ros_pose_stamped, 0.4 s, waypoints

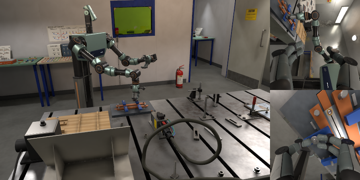R 644 -188 50, -3 7 -100, 15 -99 -7, 12, tips 0 -17 130, 12 13 131, -12 13 131. L 546 144 295, -6 -100 -4, -7 -3 100, 64, tips 0 41 146, 12 -40 147, -12 -40 147. Base. Camera 1383 -1564 707, -45 83 -34, 88 47 -4
right_pose: {position: {x: 0.6440, y: -0.1883, z: 0.0503}, orientation: {x: -0.996, y: -0.078, z: 0.011, w: 0.036}}
right_gripper: {position: 0.0123}
right_thumb: {thumb_x: 0.0000, thumb_y: -0.0168, thumb_z: 0.1300}
right_index: {index_x: 0.0115, index_y: 0.0127, index_z: 0.1307}
right_middle: {middle_x: -0.0115, middle_y: 0.0126, middle_z: 0.1306}
left_pose: {position: {x: 0.5460, y: 0.1443, z: 0.2949}, orientation: {x: 0.719, y: -0.048, z: 0.002, w: 0.693}}
left_gripper: {position: 0.0641}
left_thumb: {thumb_x: 0.0000, thumb_y: 0.0412, thumb_z: 0.1457}
left_index: {index_x: 0.0115, index_y: -0.0399, index_z: 0.1466}
left_middle: {middle_x: -0.0115, middle_y: -0.0399, middle_z: 0.1466}
base: {forward: 0.0000, left: 0.0000, turn_left: 0.000}

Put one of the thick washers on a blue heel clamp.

right_pose: {position: {x: 0.6436, y: -0.1881, z: 0.0450}, orientation: {x: -0.996, y: -0.078, z: 0.011, w: 0.036}}
right_gripper: {position: 0.0000}
right_thumb: {thumb_x: 0.0000, thumb_y: -0.0137, thumb_z: 0.1278}
right_index: {index_x: 0.0115, index_y: 0.0110, index_z: 0.1301}
right_middle: {middle_x: -0.0115, middle_y: 0.0112, middle_z: 0.1302}
left_pose: {position: {x: 0.5460, y: 0.1442, z: 0.2949}, orientation: {x: 0.720, y: -0.048, z: 0.002, w: 0.693}}
left_gripper: {position: 0.0639}
left_thumb: {thumb_x: 0.0000, thumb_y: 0.0407, thumb_z: 0.1453}
left_index: {index_x: 0.0115, index_y: -0.0397, index_z: 0.1468}
left_middle: {middle_x: -0.0115, middle_y: -0.0397, middle_z: 0.1468}
base: {forward: 0.0001, left: 0.0002, turn_left: 0.000}
